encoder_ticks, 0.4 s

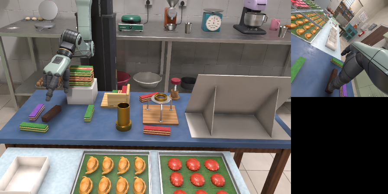R joints -10 8 112 -17 -74 13, 652 51 120, 20 -10 -97, 97 -12 21, 82, tips 19 -13 147, 19 125 148, 8 52 89, -13 48 80. Torso joints 659. Base. Camera 1510 513 602, -88 -8 -47, -11 99 3
1936,2144,3327,1856,1207,2201,82,19,-13,147,19,125,148,8,52,89,-13,48,80,659,0,0,2048

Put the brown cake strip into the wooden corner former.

1980,2200,3247,1868,1103,2146,82,19,-13,147,19,126,148,8,53,89,-13,48,79,659,0,0,2048
